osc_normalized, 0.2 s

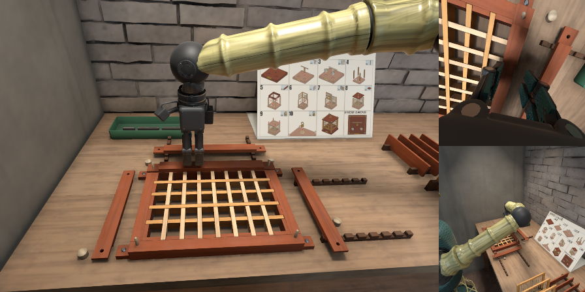R 705 96 71, 0 0 -100, 99 -13 0, 44. Camera 190 154 450, 80 -20 -57, -21 -98 4

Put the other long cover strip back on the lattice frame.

[0.208, -0.030, 0.017, 0.000, 0.000, 0.000, 0.22]
